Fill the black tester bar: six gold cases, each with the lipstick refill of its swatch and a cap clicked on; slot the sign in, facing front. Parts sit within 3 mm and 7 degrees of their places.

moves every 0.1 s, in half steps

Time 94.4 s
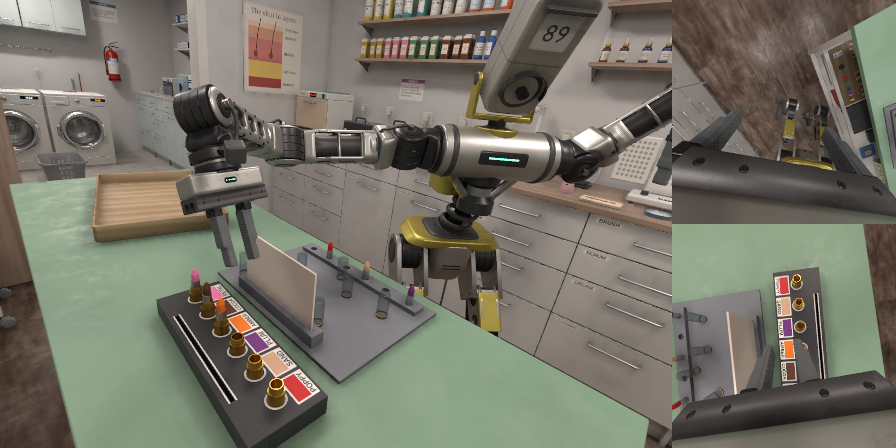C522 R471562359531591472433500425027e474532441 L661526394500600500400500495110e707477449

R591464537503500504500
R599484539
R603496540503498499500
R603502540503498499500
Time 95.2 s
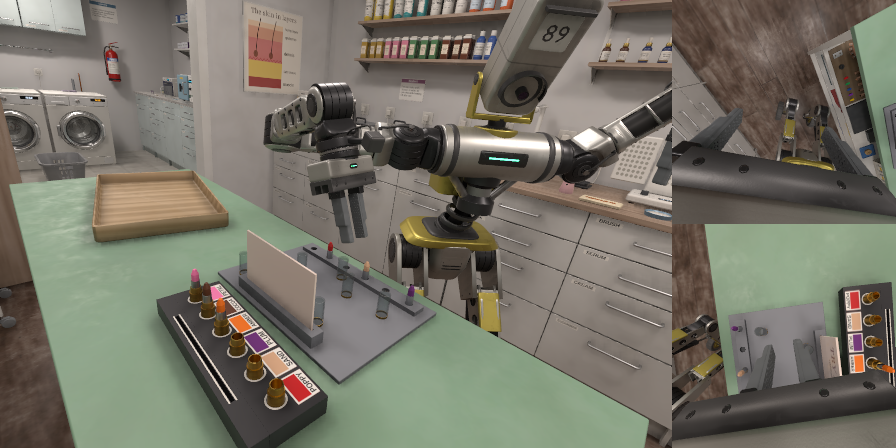C522 R513557377527593475433499426027e472527454 L661526394500600500400500495110e707477449

R604502539
R601510540502498501500
R597524538
R585548531504500502500
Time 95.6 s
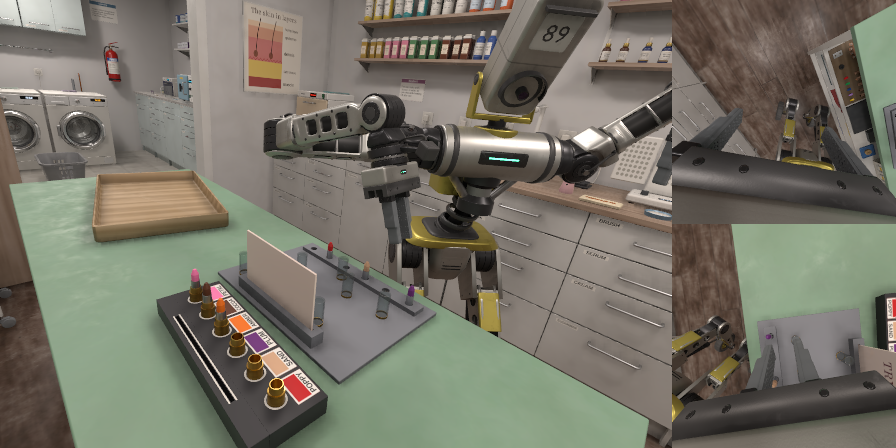C522 R537560386526594476434499425027e473529448 L661526394500600500400500495110e707477449

R568572525
R547582517
R526578511
R511562505
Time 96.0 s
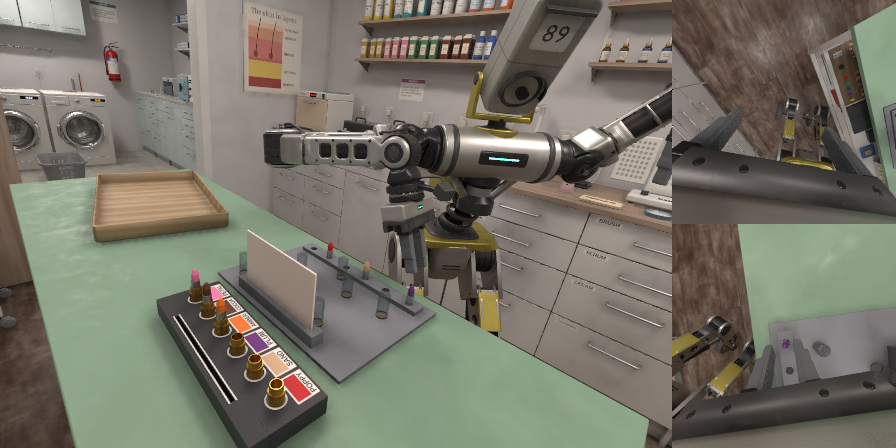C522 R545575389525594477433500425027e474534444 L661526394500600500400500495110e707477449

R502540501
R500522500
R500512500
R500506500
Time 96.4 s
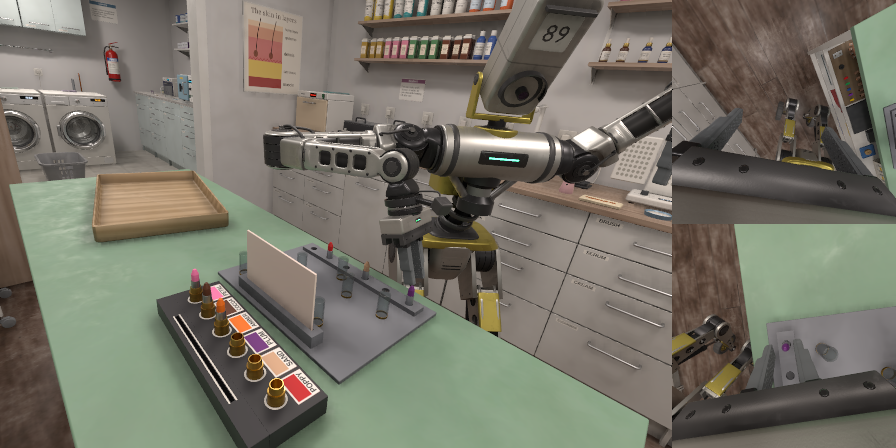C522 R545582389525594477433500425027e474534445 L661526394500600500400500495110e707477449

hold
hold
hold
R498520499
R497540501
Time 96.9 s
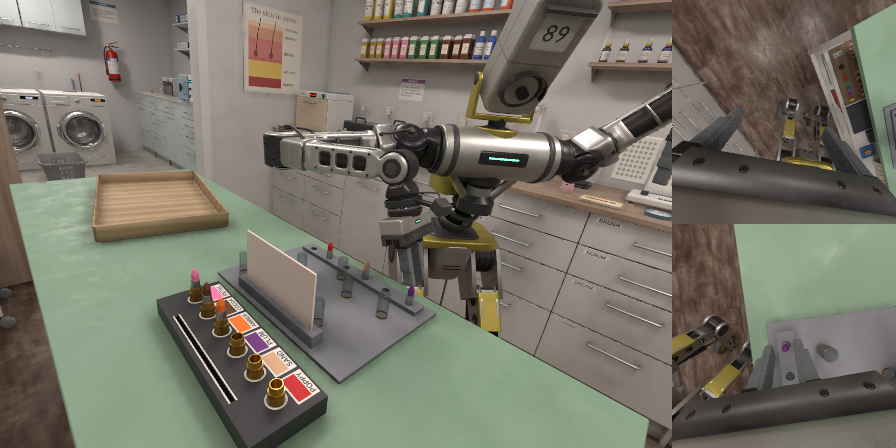C522 R545582389525594477434500425027e473535445 L661526394500600500400500495110e707477449

R499544502
R500534500
R500522500
R500512500
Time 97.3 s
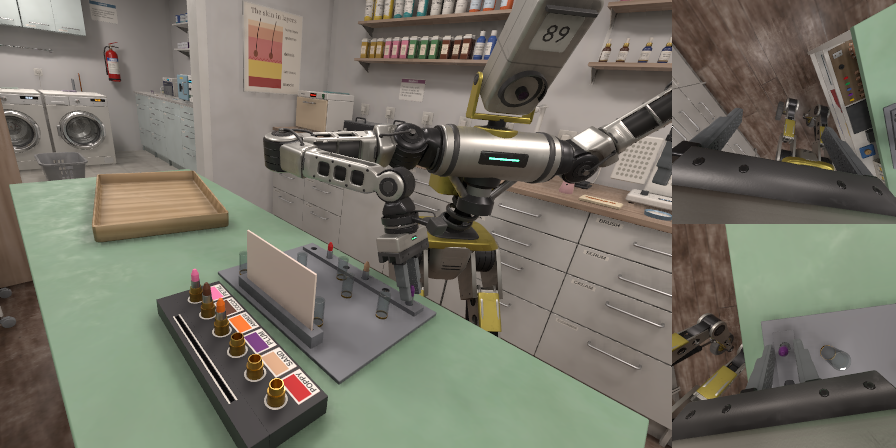C522 R545591390525594477434500425027e474536445 L661526394500600500400500495110e707477449

hold
hold
R500500500500500500473
hold
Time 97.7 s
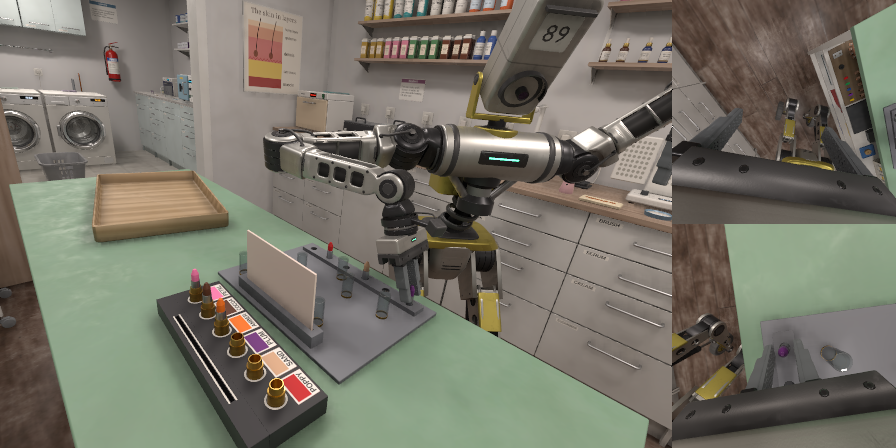C522 R545591389525594477434500425014e474536445 L661526394500600500400500495110e707477449

hold
hold
R500496500
R500476500
R498450499
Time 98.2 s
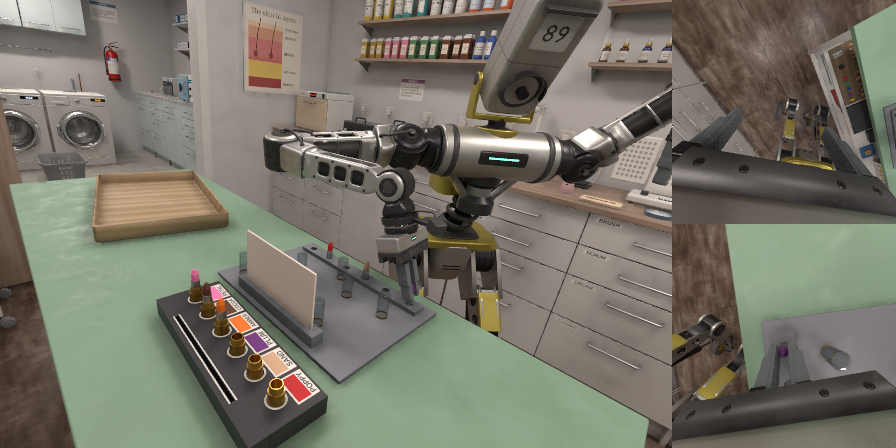C522 R545591390525594477433500425013e473536446 L661526394500600500400500495110e707477449

R495422497
R489406495e498478495
R479400487
R468404479
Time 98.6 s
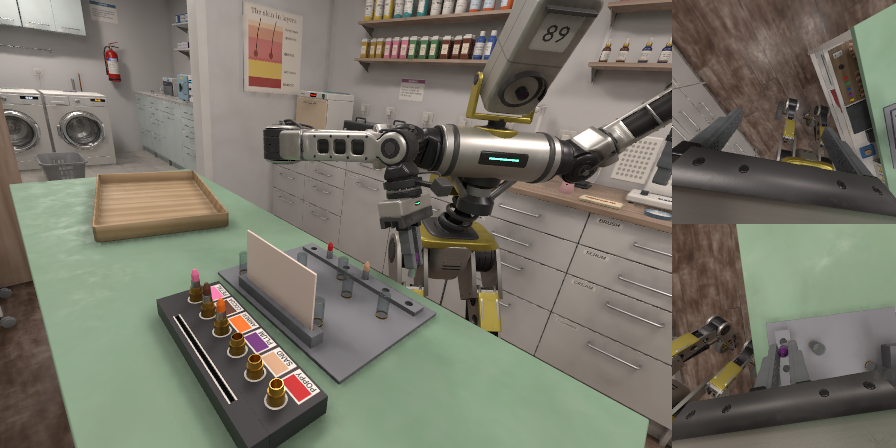C522 R543573389525594477433499425013e473532445 L661526394500600500400500495110e707477449

R450418470
R432436461
R418460454
R411480451
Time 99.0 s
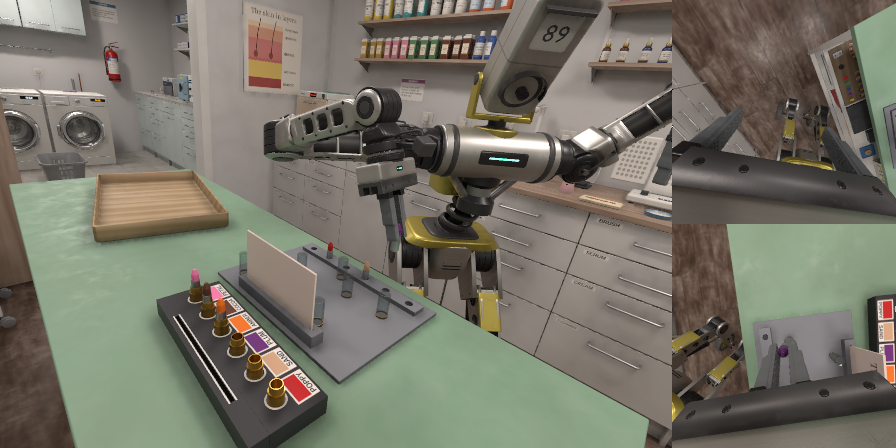C522 R531557382526594477434500425013e473530446 L661526394500600500400500495110e707477449

R408494447
R406500446
R406502446
R406502446
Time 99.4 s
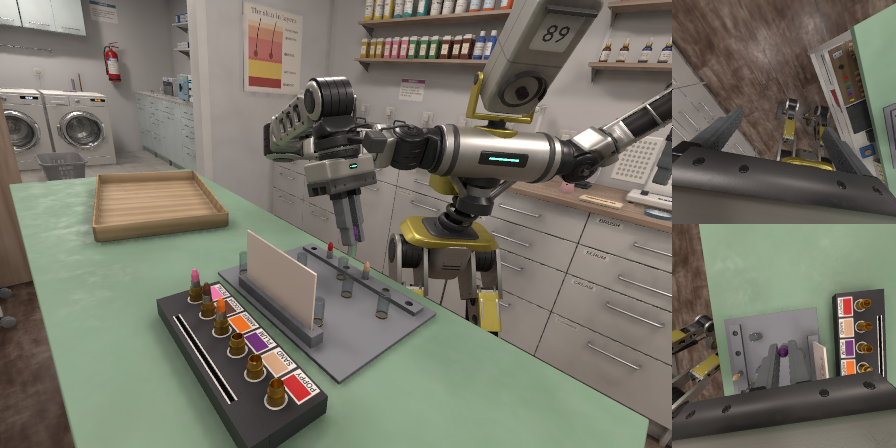C522 R510556369526594477434500425013e473531445 L661526394500600500400500495110e707477449

R406502446
R406502446
R407504444
R409508445
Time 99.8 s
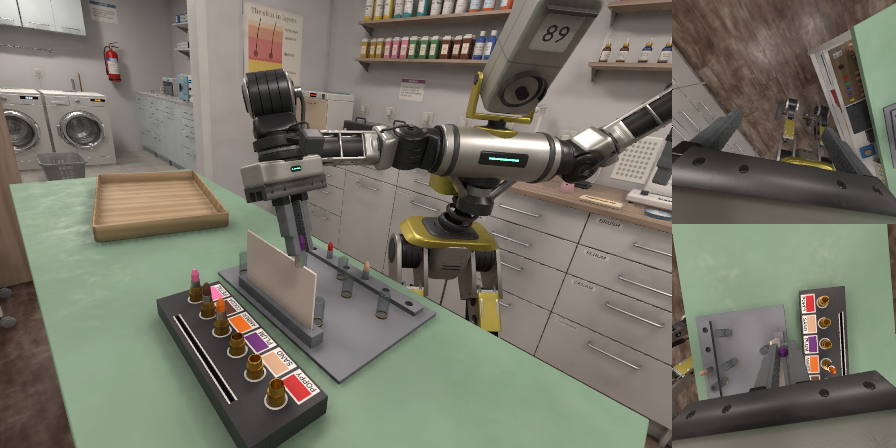C522 R490556357526594477434500425013e476533436 L661526394500600500400500495110e707477449

R413520450
R422532454
R446546466
R466552478
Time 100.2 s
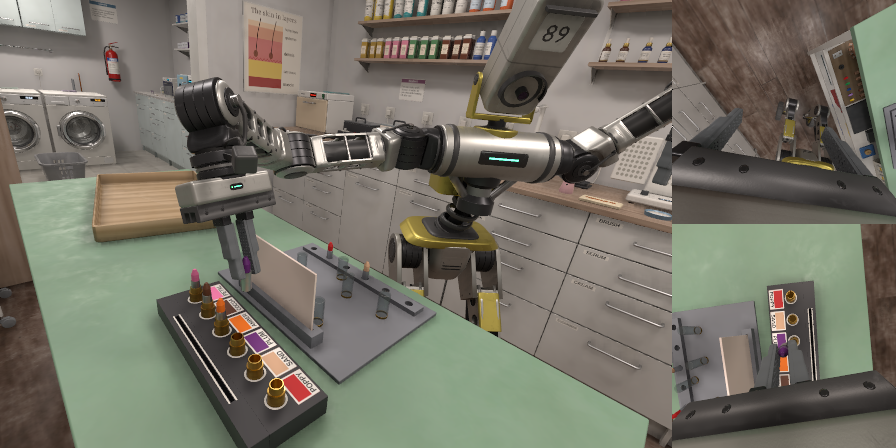C522 R475560349526594477434501425013e481534425 L661526394500600500400500495110e707477449

R483544489
R495530497500500500500
R500518500
R500508500
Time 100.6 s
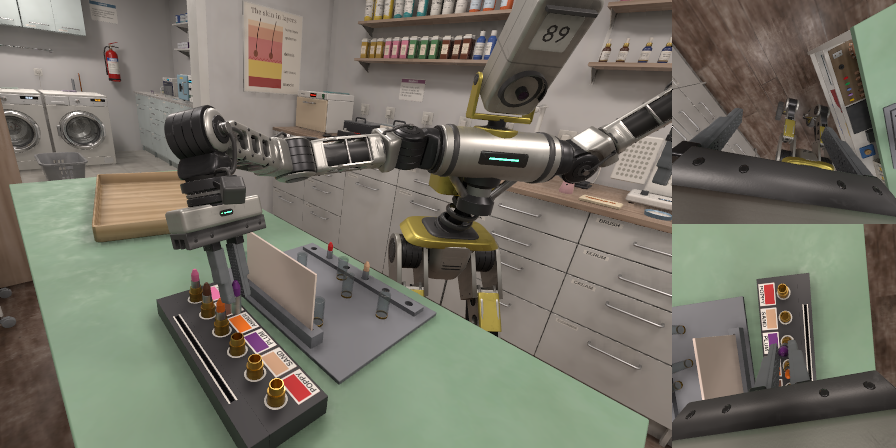C522 R472569347526594477434500425013e481536425 L661526394500600500400500495110e707477449

R500504500
hold
hold
hold
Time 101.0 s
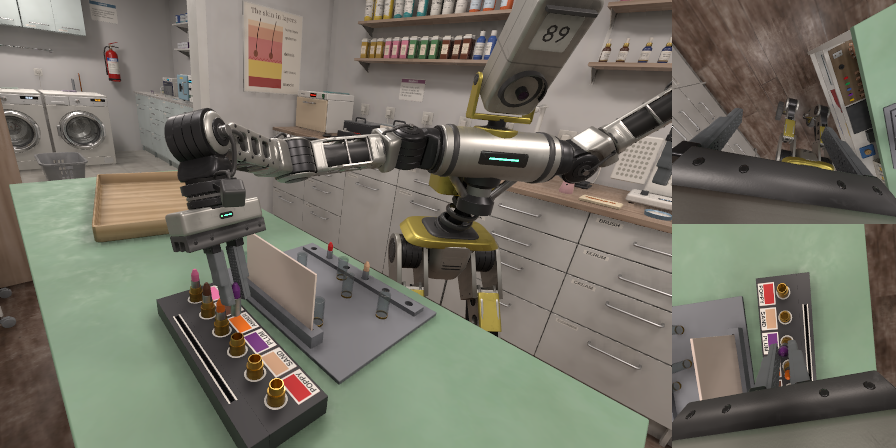C522 R472570347526594477434500425013e481536425 L661526394500600500400500495110e707477449

R500524500
R500548500
R500552500
R499540502
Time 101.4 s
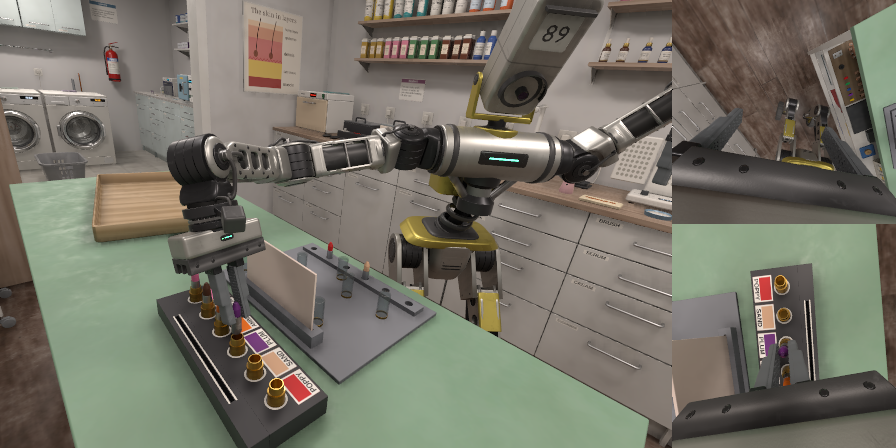C522 R472578347526594477434500425013e481539426 L661526394500600500400500495110e707477449

R499528502
R500522500
R500518500
R500512500
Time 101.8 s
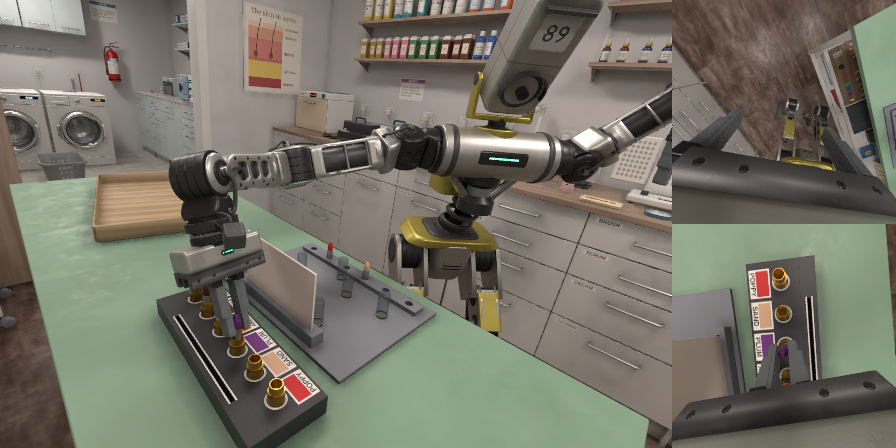C522 R472583347526594477434500425013e480540427 L661526394500600500400500495110e707477449

R500506500
hold
hold
R500500500500500500514
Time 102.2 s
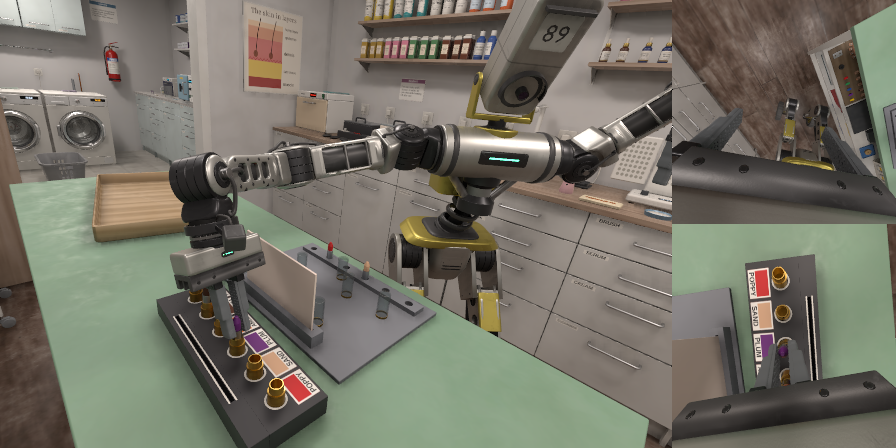C522 R472583347526594477434500425013e480541427 L661526394500600500400500495110e707477449

hold
hold
hold
R500496500
R500478500
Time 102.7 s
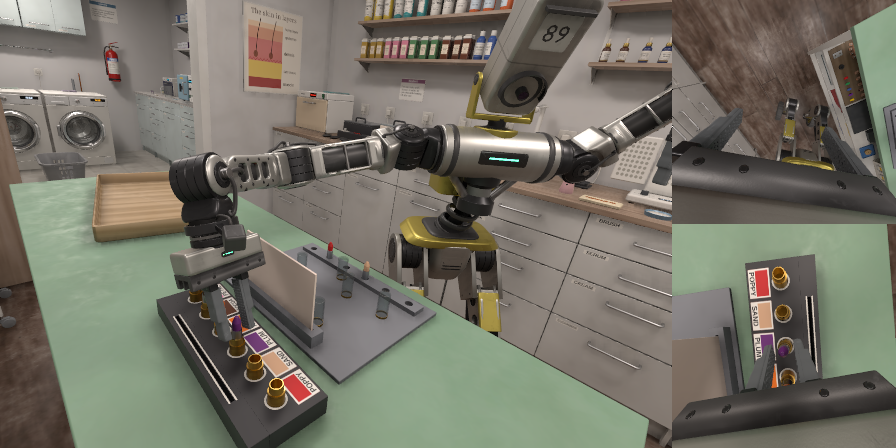C522 R472583347526594477434500425027e480541427 L661526394500600500400500495110e707477449

R501454503
R507428508500498500500
R515412519502496501500
R530414533500492500500
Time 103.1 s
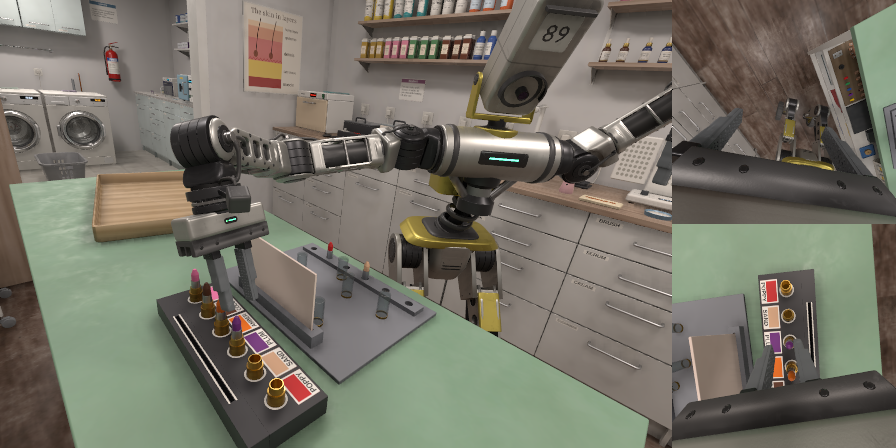C522 R473569349526594478435500424027e480537428 L661526394500600500400500495110e707477449

R545426549500488500500
R554450565500484500500
R563470574500482500500
R568488579501480498500
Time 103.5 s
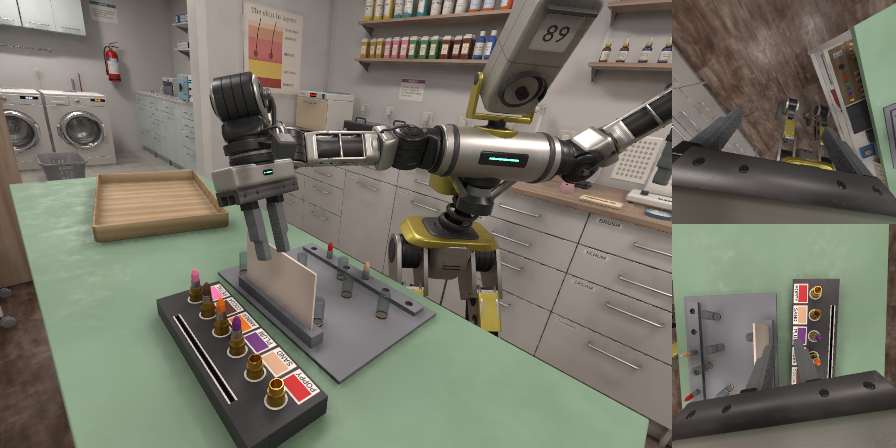C522 R482558360527594479441499419027e475533439 L661526394500600500400500495110e707477449

R570496582501480498500
R571500581501480498500
R571500581501480498500
R571502581501480498500e498470566
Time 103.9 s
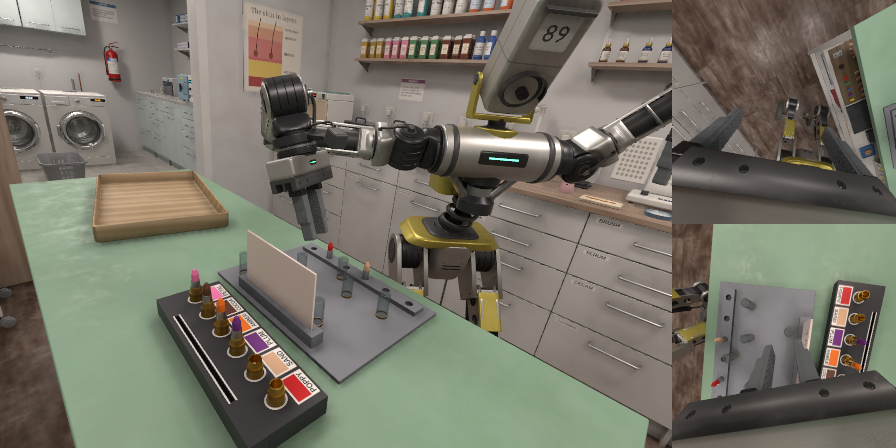C522 R497557377529594483454499411027e472526456 L661526394500600500400500495110e707477449

R570502582501480498500
R569502582501480498500
R570508580501480498500
R567522576501480498500
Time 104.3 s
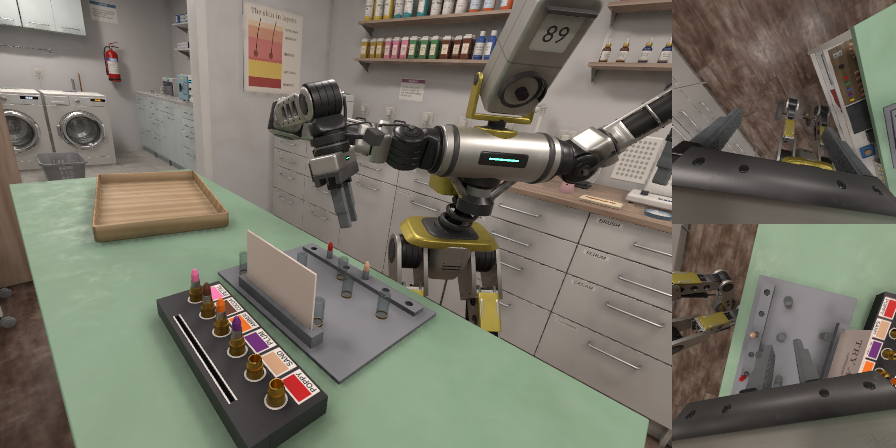C522 R513557396532594488468499405027e473520470 L661526394500600500400500495110e707477449

R562538572501482498500
R551560559501486498500
R538578544501490498500
R522580527501494498500
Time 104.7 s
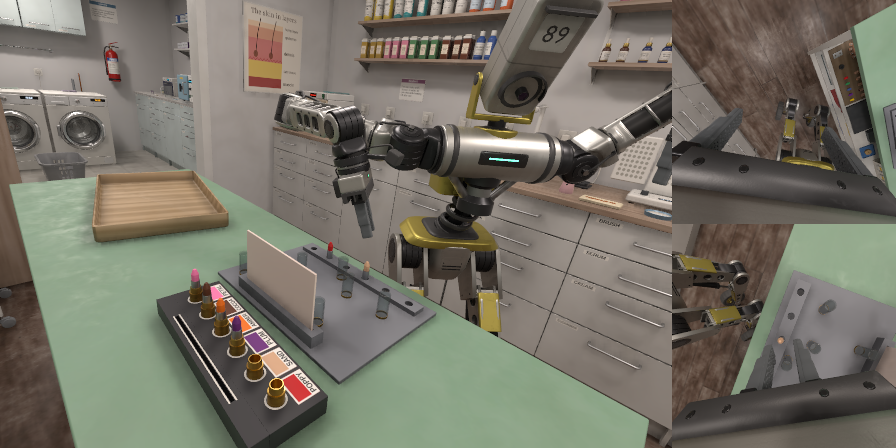C522 R524569409533594492478500402027e475516479 L661526394500600500400500495110e707477449

R510568512
R503548504500498500500
R502530501e496508494
R500516500
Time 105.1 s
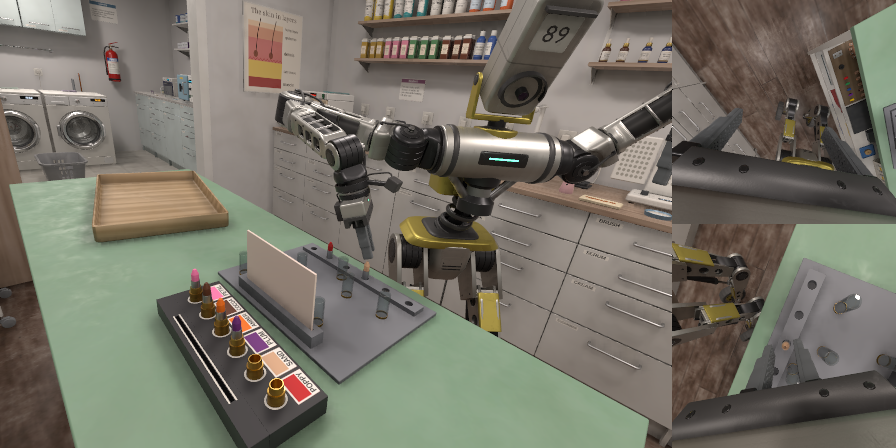C522 R526581411534594493480500402027e475516478 L661526394500600500400500495110e707477449

R498508499
R500504500
hold
R500500500
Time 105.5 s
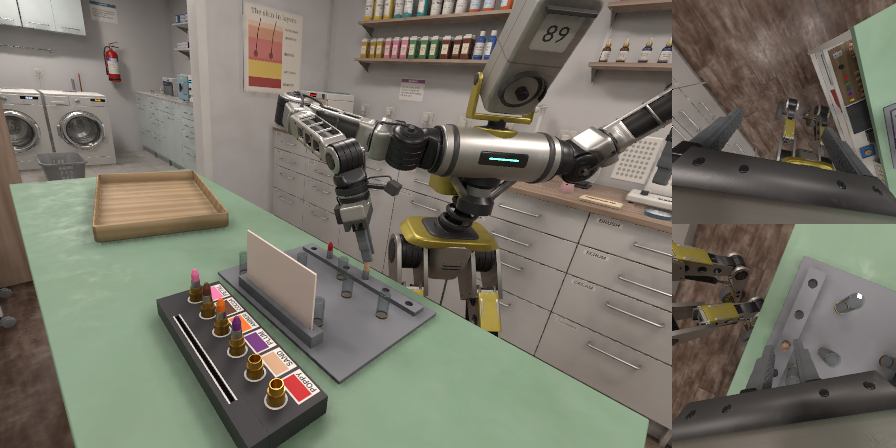C522 R526582411533594493480500402027e475516478 L661526394500600500400500495110e707477449

hold
R500504500
R500520500
R502538501
R502540501
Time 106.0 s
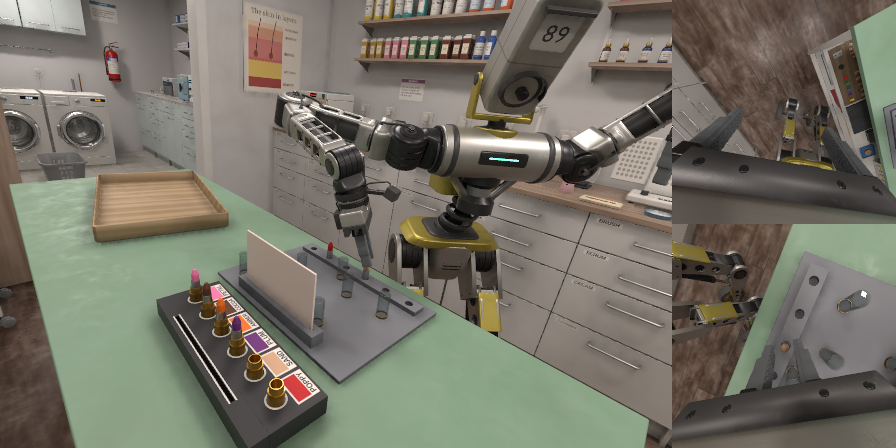C522 R526586411533594493480500402027e475516477 L661526394500600500400500495110e707477449

R500532500
R500522500
R500512500
R500506500
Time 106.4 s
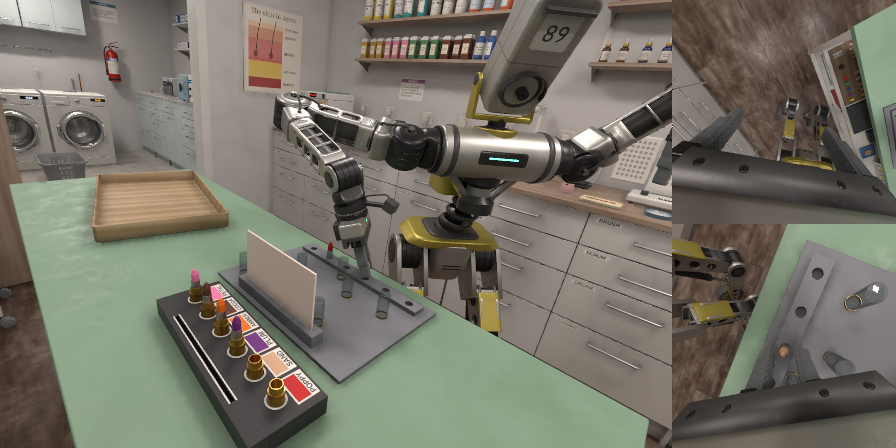C522 R526591411534594493480500402027e474517475 L661526394500600500400500495110e707477449

hold
hold
R500498500500500500473
hold
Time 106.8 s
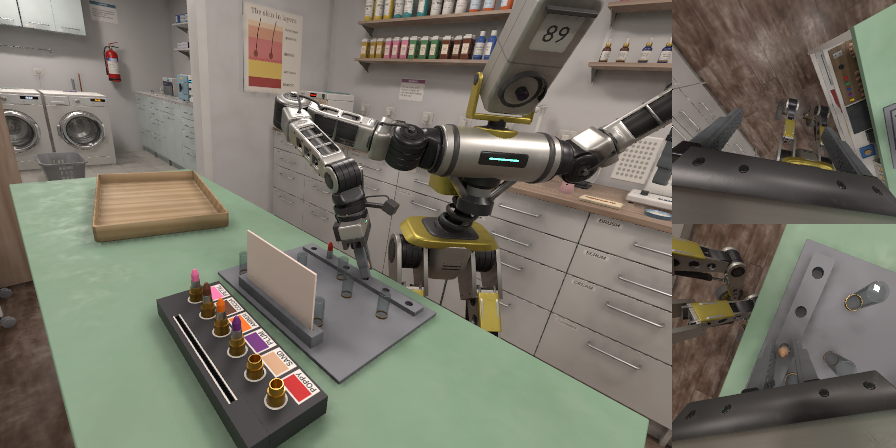C522 R526591411533594493480500402014e474517475 L661526394500600500400500495110e707477449

R500500500
hold
R500496500
R500476500
R498450499
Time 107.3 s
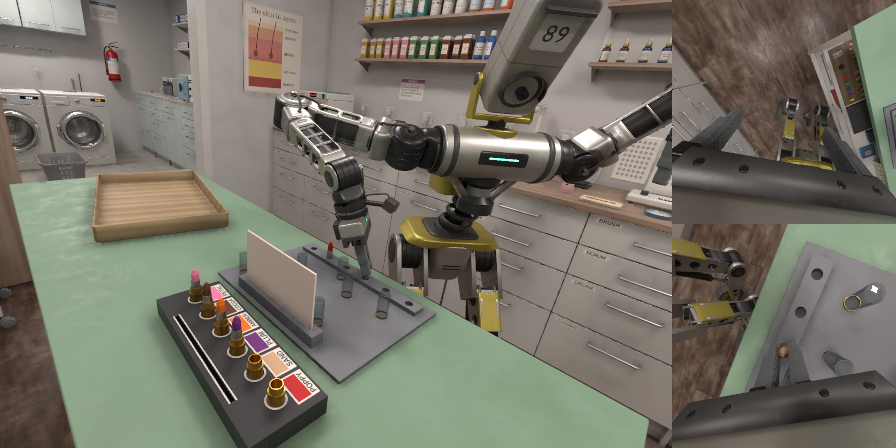C522 R526590411534594493480500402013e474516475 L661526394500600500400500495110e707477449

R497424496500502500500
R494406490500504500500
R487400478500506500500
R480402465501508498500e491522473
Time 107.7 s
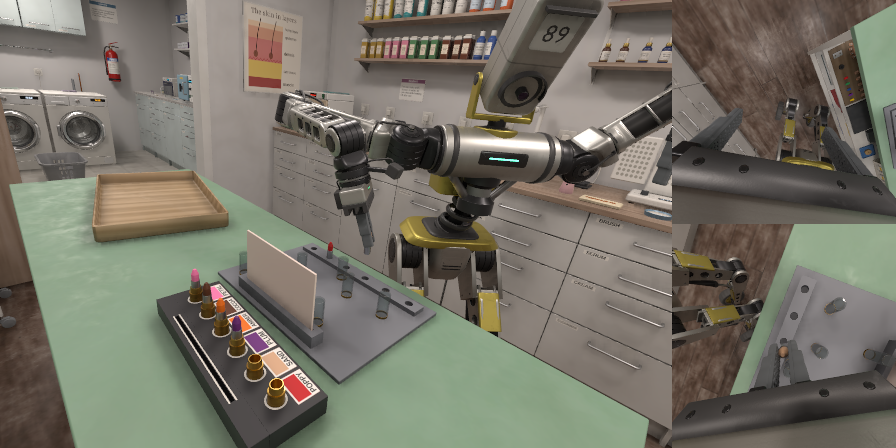C522 R524571409533594492477499403013e475516478 L661526394500600500400500495110e707477449

R469416446501514498500
R459434430500518500500
R450460417500522500500
R445482410500524500500
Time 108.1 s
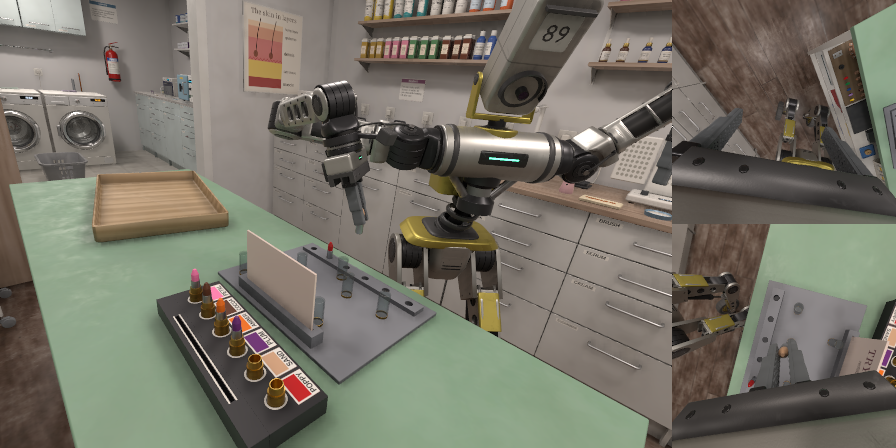C522 R516556395532594488466500406013e472521467 L661526394500600500400500495110e707477449

R441496408500526500500
R440500405499526502500
R440502405499526502500
R441502403499526502500
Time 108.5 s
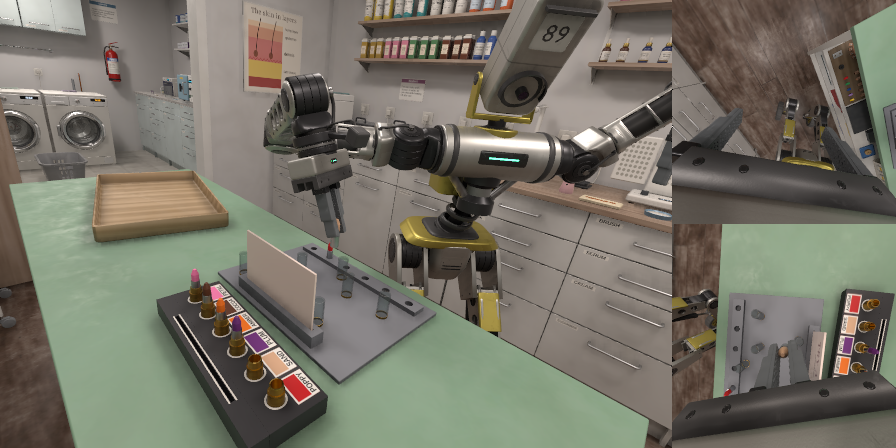C522 R505555377530594483451500413013e472528451 L661526394500600500400500495110e707477449

R440500405499528502500
R440502405499528502500
R440504405499526502500
R442508406499526502500
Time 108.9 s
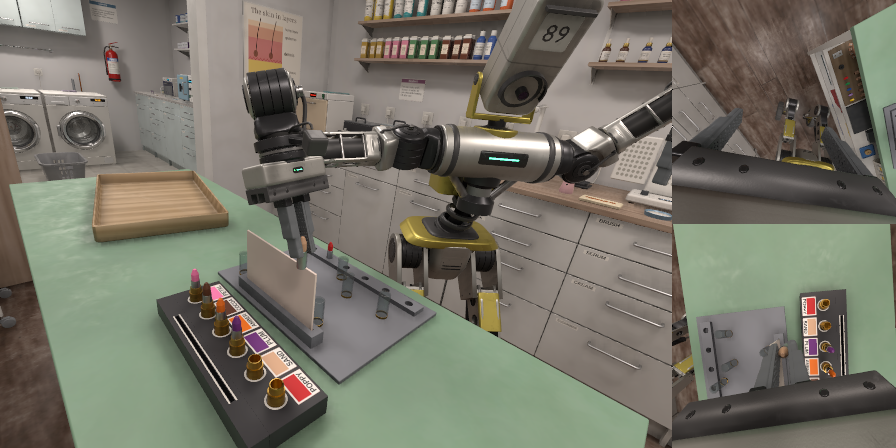C522 R491556355526594478433501425013e477534433 L661526394500600500400500495110e707477449

R446520412499524502500
R450532421499522502500
R463546441498516504500
R478552464498510504500
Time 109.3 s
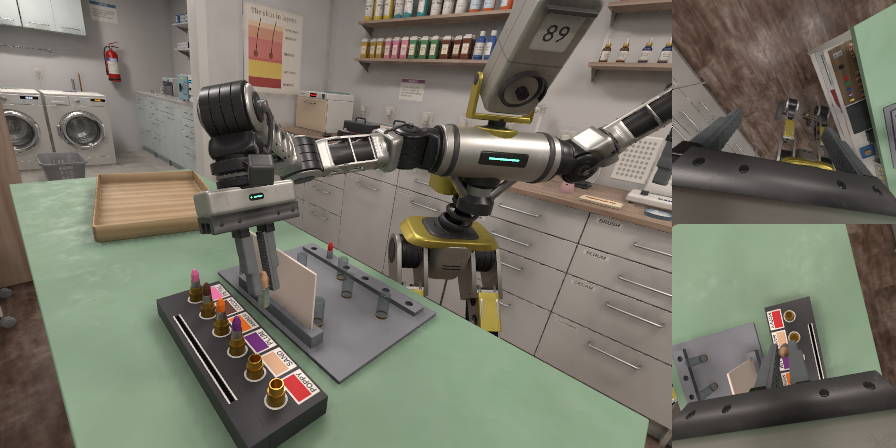C522 R482562339523594475423501436013e485535419 L661526394500600500400500495110e707477449

R488544485
R496530496
R498516499
R500508500
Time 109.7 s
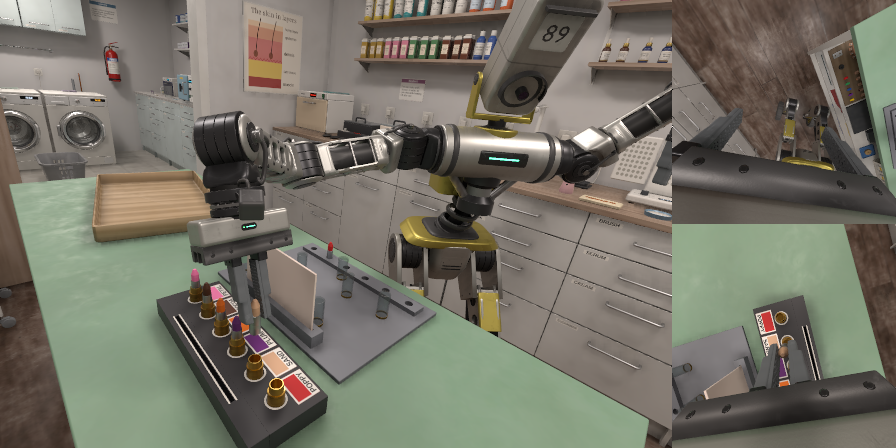C522 R480569337521594474422500438013e485537419 L661526394500600500400500495110e707477449

R500504500
hold
hold
hold
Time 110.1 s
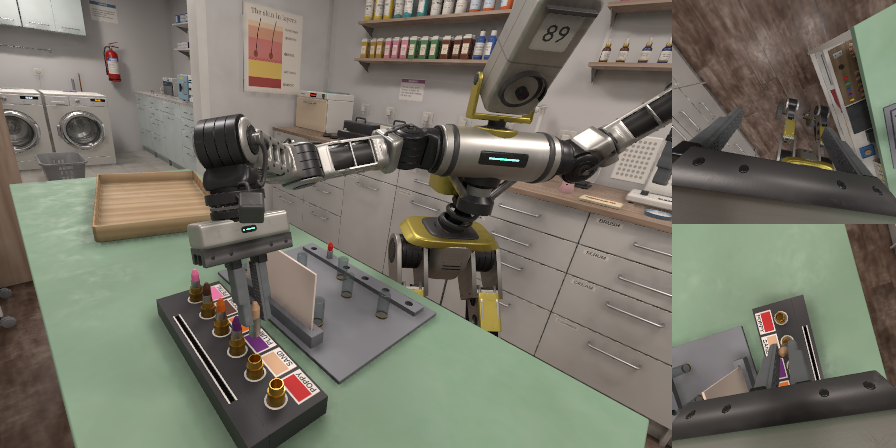C522 R480570337521594473422500438013e485538419 L661526394500600500400500495110e707477449

R501524498
R501548498
R501552498
R500540500
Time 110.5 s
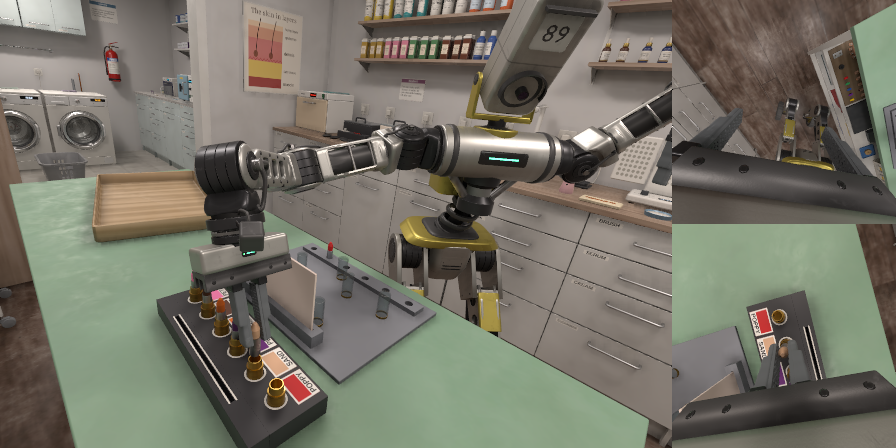C522 R481578337521594473422500438013e485540420 L661526394500600500400500495110e707477449

R500528500
R500522500
R500518500
R500512500
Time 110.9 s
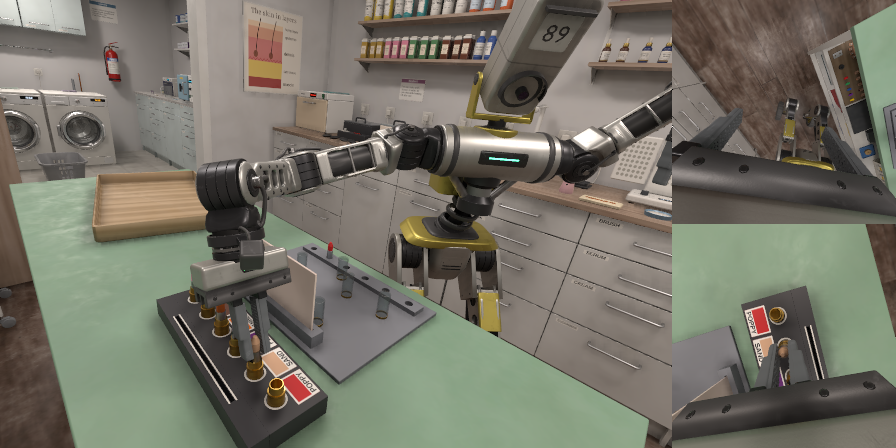C522 R481582337521594473422500438013e485542421 L661526394500600500400500495110e707477449

R500506500
hold
hold
R500500500500500500514
hold
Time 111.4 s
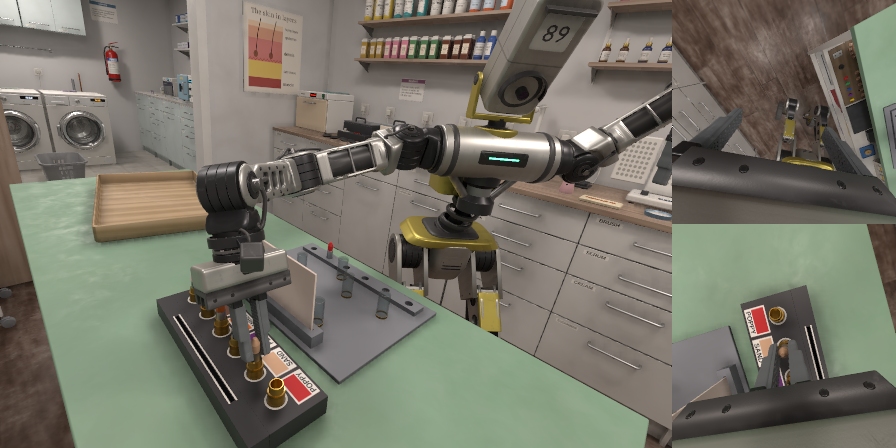C522 R481583337521594473422500438014e484542421 L661526394500600500400500495110e707477449

hold
hold
R500496500
R500476500
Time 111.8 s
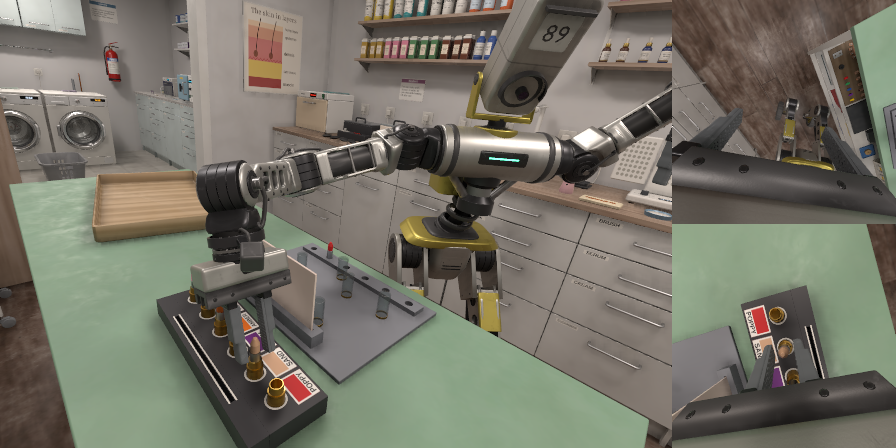C522 R481582337521594474422500438027e484542421 L661526394500600500400500495110e707477449

R501450503
R504424511
R507410526500496500500
R512414548498492499500
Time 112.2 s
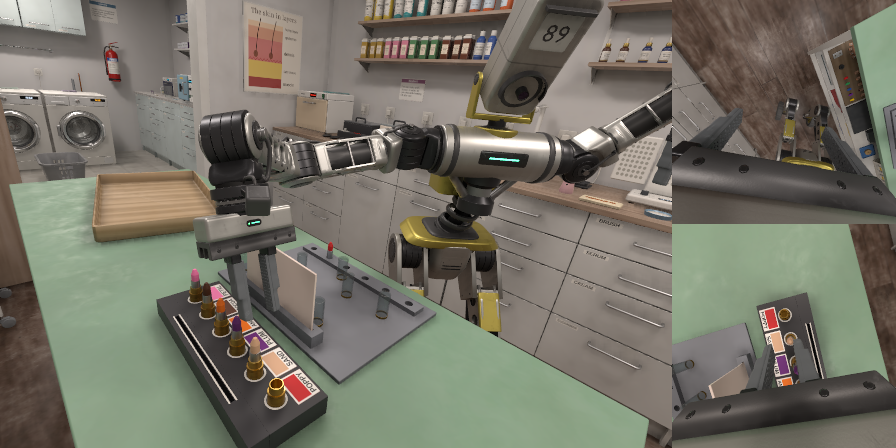C522 R481568339521594473422500437027e483538422 L661526394500600500400500495110e707477449

R520428568499488497500
R523452588499486497500
R527472598499484497500
R528490604499484497500
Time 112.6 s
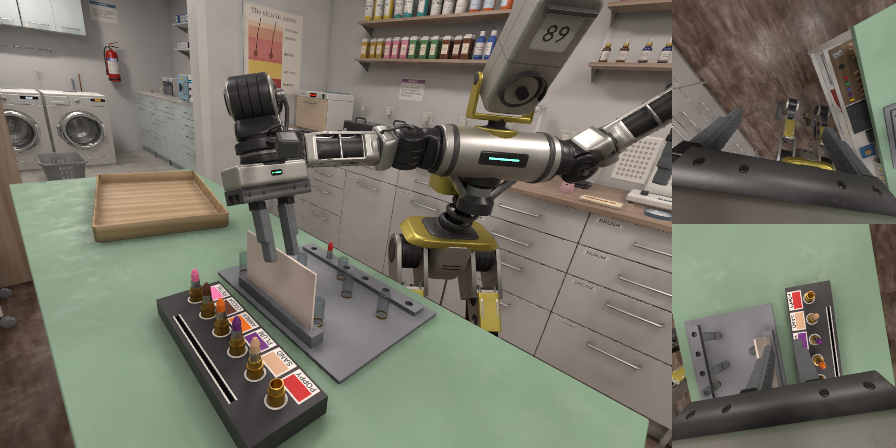C522 R486557359525593474430499429027e476534437 L661526394500600500400500495110e707477449

R530498605499482497500
R531500607499482497500
R531500607500482496500e498442615
R529500607500482496500
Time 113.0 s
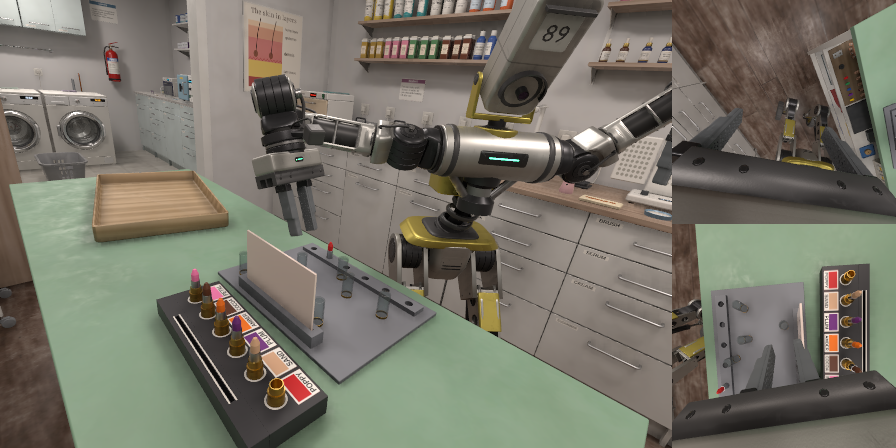C522 R493557382530593477439499420027e472522462 L661526394500600500400500495110e707477449

R530502605498484495500
R529502607499484497500
R529500607499482497500
R530500605500482496500
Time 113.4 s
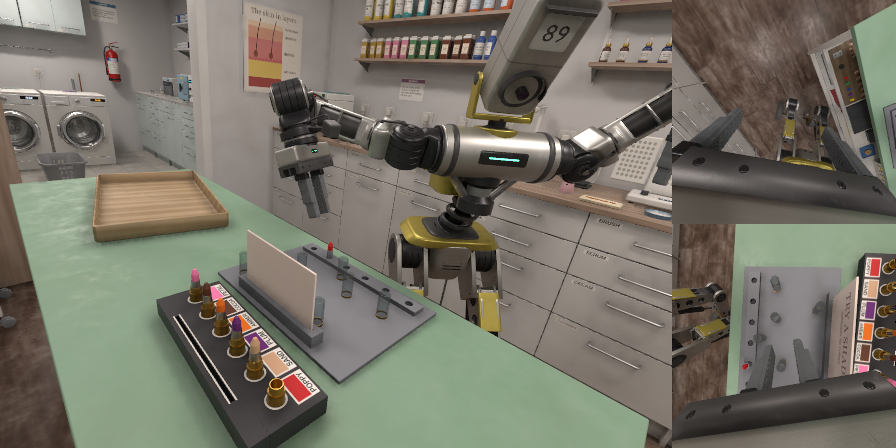C522 R498557404534592480449499414027e477514485 L661526394500600500400500495110e707477449

R528506604500482496500
R527520603500484496500e551510595
R525536598499484497500
R523560579499486497500
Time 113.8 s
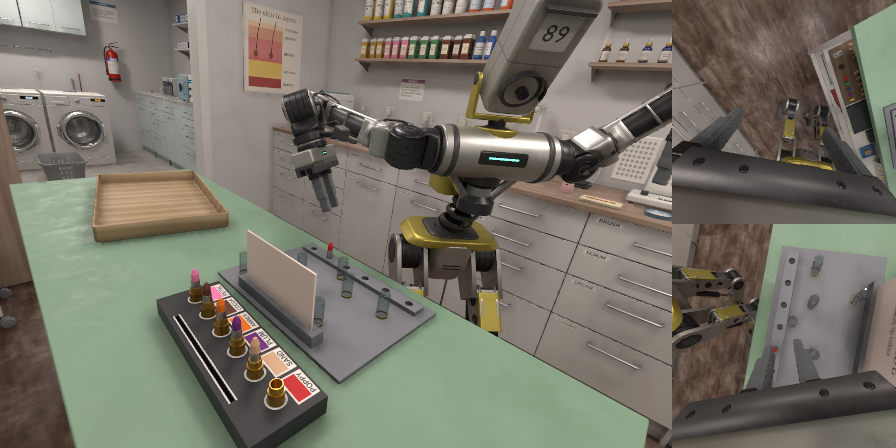C522 R504562425538591483460499409027e488515505 L661526394500600500400500495110e707477449

R518578558501490498500
R509582536501494498500
R503572517
R499550506
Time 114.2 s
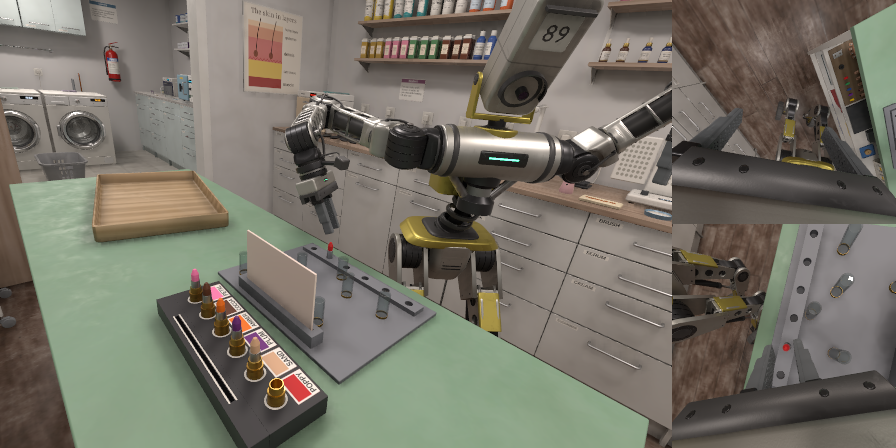C522 R506578432540590484463500407027e493517511 L661526394500600500400500495110e707477449

R499530502
R500516500
R500508500
R500504500
